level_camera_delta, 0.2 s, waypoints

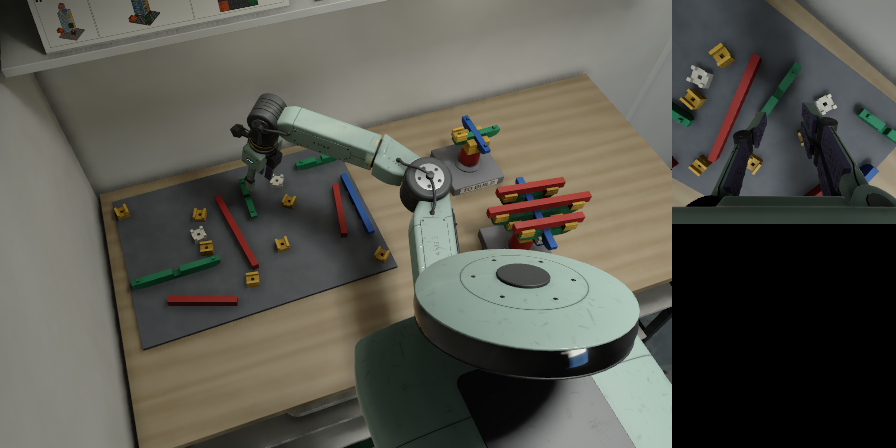R -178 1126 941, -18 98 12, 57 1 82, 45. Base. Camera 1250, 1 81 58, 100 -1 0

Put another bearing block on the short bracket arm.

R459509490501480500500
